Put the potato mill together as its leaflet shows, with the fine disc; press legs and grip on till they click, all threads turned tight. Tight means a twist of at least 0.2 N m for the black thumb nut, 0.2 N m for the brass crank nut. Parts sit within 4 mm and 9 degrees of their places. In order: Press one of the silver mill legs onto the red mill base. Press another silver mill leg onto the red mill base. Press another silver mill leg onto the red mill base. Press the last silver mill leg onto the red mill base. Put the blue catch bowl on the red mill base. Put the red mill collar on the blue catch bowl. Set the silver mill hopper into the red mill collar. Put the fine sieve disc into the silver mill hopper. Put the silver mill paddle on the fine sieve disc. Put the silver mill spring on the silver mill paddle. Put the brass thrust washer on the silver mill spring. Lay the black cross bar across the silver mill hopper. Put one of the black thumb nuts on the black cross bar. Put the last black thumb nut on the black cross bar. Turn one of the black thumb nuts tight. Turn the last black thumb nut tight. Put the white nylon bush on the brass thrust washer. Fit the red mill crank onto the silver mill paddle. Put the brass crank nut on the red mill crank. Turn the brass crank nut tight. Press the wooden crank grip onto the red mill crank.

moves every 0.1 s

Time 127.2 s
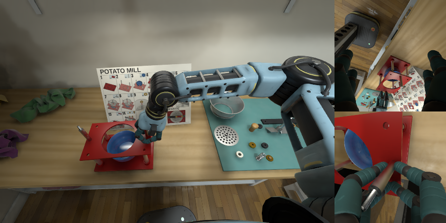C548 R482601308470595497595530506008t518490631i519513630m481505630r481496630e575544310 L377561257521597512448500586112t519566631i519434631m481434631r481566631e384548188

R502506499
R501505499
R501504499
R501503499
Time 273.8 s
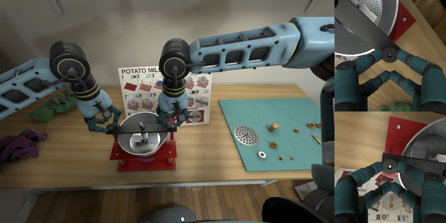C549 R504588317499600501403499477018t518483630i519517631m481506627r481494627e579521302 L449588313500600500430500429018t519517630i519482631m481494627r481506627e390551268

Ri498477489
Ri498477489
Ri498477489
R499498498500487500500t500507498i499488496m500495498r500505498 L500498497500488500500t500493498i500512496m500505498r500495498
R496498496500464500500t500501500i500501500m500499500r500499500 L498498494500466500500t501500500i500501500m500499500r500499500
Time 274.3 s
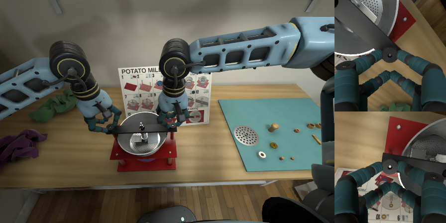C549 R504588317499600501403499476018t518483630i519517631m481506627r481494627e579521302 L449588313500600500430500428018t519517631i519482631m481494627r481506627e390551267

R493498494500443500500t500498500i500502500m500502500r500498500 L497498491500446500500t500502500i500498500m500498500r500502500
R492498492500431500500t500496500i500504500m500504500r500496500e493509506 L497498489500436500500t500504500i500496500m500496500r500504500e494496493
R493499490500428500500t500494499i500505499m500511501r500490501 L498499488500433500500t500507499i500493499m500490501r500511501e494495494
R495500489500427500500t500494500i500505500m500513503r500487503 L500500488500432500500t500507500m500487503r500513503
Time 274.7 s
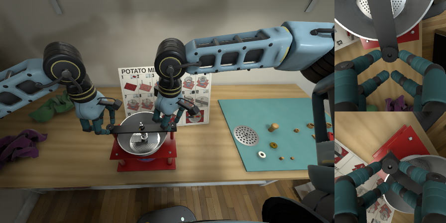C548 R501588315498600499446499416027t519478631i519521631m481510627r481490627e577524304 L448588310499600500494500400027t519521631i519478631m481490628r481510628e388550266

R497500489500427499500t500498500i500503500m500512503r500488503 L503500489500431499500t500503500i500497500m500488503r500512503
R500500488500427499500m500509502r500491502 L505499490500431499500m500491502r500509502
R502500488500427500500r500495501 L507499491500431500500m500495501
R505500488500427500500m500503501r500497501 L509499491500432500500i500501500m500497501
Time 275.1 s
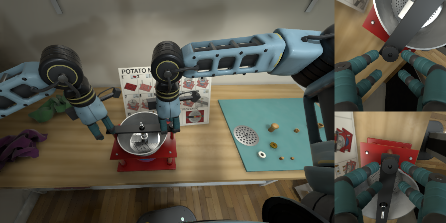C549 R501588311500600499530499405032t519476630i519524631m481522630r481478630e577528306 L449588307500600500570500428033t519524631i519475631m481478630r481522630e388550265

R507500490500427500500t500500501m500502501r500498501e506508501 L511499493500432500500
R509499491500427500500 L511499496500432500500e504495505
R510499493500428500500e505502499 L511500498500431500500m500499500e505494506
R511499495500428500500e509511500 L511500500500431500500
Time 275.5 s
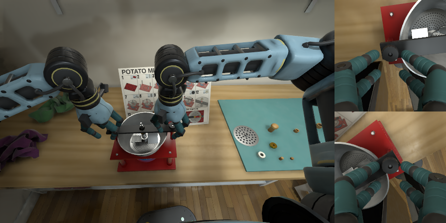C548 R503588308501600499588499452032t519476631i519524631m481524631r481476631e579530306 L452588305500600500600500491032t519524631i519476631m481476631r481523630e389549266

R512500498500427500500e509515500 L511500502500432500500
R512500500500427500500e509516500 L510499505500432500500
R511500503500427500500e509511499 L509499506500432500500
R510500505500427499500e509509499 L507499507500431500500
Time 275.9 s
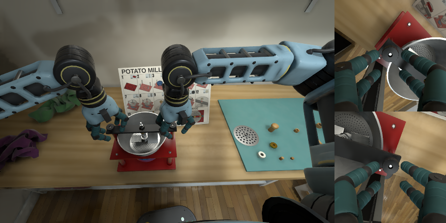C549 R507588308501600500588499547032t519476631i519524631m481524631r481476631e583534306 L456588307500600500567500574032t519524631i519476631m481476631r481523630e391547269

R509499506500427499500e507509499 L505499508500431500500
R507499508500427499500e506510500 L502499509501432500500
R504500509500428500500e504509500 L500500509501432500500
R502500510500427500500e501509501 L498500510500432500500
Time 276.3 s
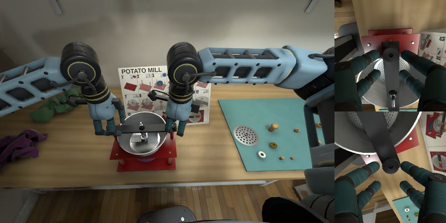C548 R509588311501600502521498598032t519476631i519524631m481524631r481476631e585537306 L457588310500600500491500600032t519524631i519476631m481476631r481523630e393546271

R500500510500427500500e501507501 L497500509500432500500
R498499510500427500500 L495499508500432500500
R495499509500427500500 L493499506500432500500
R493499507500427500500 L491499504500431500500
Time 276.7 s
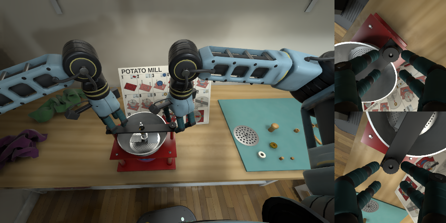C549 R509588315500600501438499579032t519476631i519524631m481524631r481476631e585540306 L456588313500600500421500562032t519524631i519476631m481476631r481523630e393545271

R493500505500440500500 L490499502500431500500
R495500502501464500500 L489500500500431500500e495495494
R498500500501485500500 L491500499500444500500
L495499499500466500500
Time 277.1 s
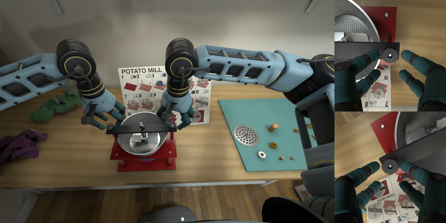C549 R507588316499600501407498536032t519476631i519524631m481524631r481476631e583542307 L452588314500600500401500487032t519524631i519476631m481476631r481523630e392544269

hold
hold
hold
hold
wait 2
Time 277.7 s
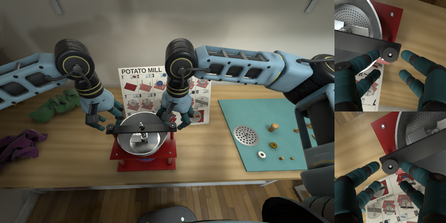C549 R507588316499600502407498536032t519476631i519524631m481524631r481476631e583542307 L451588314500600500403500475032t519524631i519476631m481476631r481523630e391544268

R500500499 L500501498
hold
hold
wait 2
R500500499500501500500t500511500i500489500m500489500r500511500 L500500500500501500500t500489500i500511500m500511500r500490500
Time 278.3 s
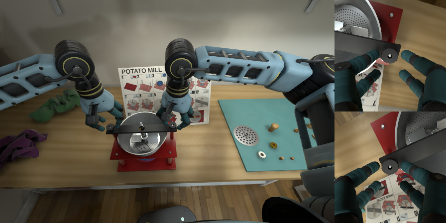C549 R507588316499600502407498536032t519476631i519524631m481524631r481476631e583542307 L451588314500600500403500475032t519524631i519476631m481476631r481523630e391544268

R500501499500502500500t500505499i500495499m500494499r500506499 L501500501500502500500t500497500i500505499m500505499r500496500
R501501499500503500500t500505500i500497500m500496500r500504500 L501500500500503500500t500497500i500503500m500504500
R501500499500504500500m500495500r500505500 L501500500500503500500m500505500r500496500
R501500499500504500500t500501500 L501500499501504500500m500504500
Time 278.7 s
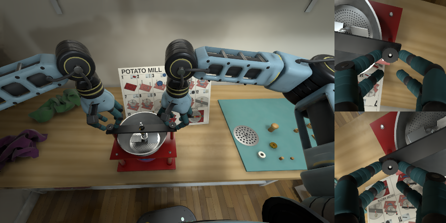C548 R507589316499600502408498539022t518482632i519519631m481518631r481482631e583542307 L451588314500600500403500478023t519520631i519480631m481482631r481518631e391544268

R500500499500504500500 L501500499501504500500m500504500
R500500499500503500500t500507497i500491497m500493497r500506497 L501499499500504500500i500501500m500501500r500499500
R501500498500507500500t500513495i500483494m500487493r500513493 L501499499500507500500t500493498i500510497m500509497r500492497
R504500496500526500500t500510497i500488496m500491496r500509496 L504499499500526500500t500488496i500519493m500517493r500484493
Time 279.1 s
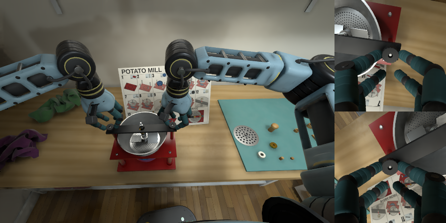C548 R507589316499600501409499542020t518482631i519518630m481512630r481488630e583542307 L452588314500600500402500482023t519519631i519481631m481485631r481515631e391544269

R506499494500548500500t500510497i500488496e505494497 L508500498500548500500t500485494i500523490m500520490r500480490
R506499491500564500500e505493497 L510499497500565500500r500486493
R505499489500570500500t500511496i500485495m500495498r500505498e504491497 L511499495500571500500t500486495m500512494r500488495
R503499488500572500500t500512496i500483494m500493497r500507497 L509499493501572500500i500522491
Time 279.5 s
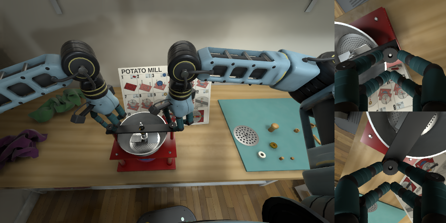C549 R509589314500600502446499584018t518483631i519518631m481507628r481493628e585540306 L454588314500600500407500537018t519517630i519483630m481495627r481506627e393545270

R501499488500572500500t500513495i500480492m500491495r500509495 L508499491501573500500r500488494
R499499488500572500500t500515494i500478490m500489494r500511494 L506499489501573500500
R497499488500572500500 L504499488500573500500
R494499489500572500500e495489500 L501499488500573500500
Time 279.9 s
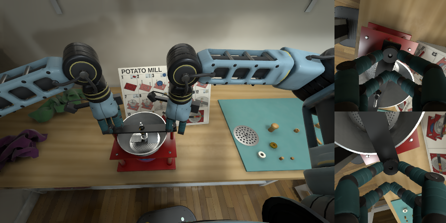C549 R509589311501600501528499596018t518484631i519517631m481506627r481494627e584538306 L457588311500600501469500595018t519517630i519483631m481494628r481506627e393546271

R492499490500572500500 L499499488500572500500e496501496
R491499492500572500500 L496499488500572500500
R490499494501572500500 L494499489500572500500
R489499497501572500500 L492500491500573500500
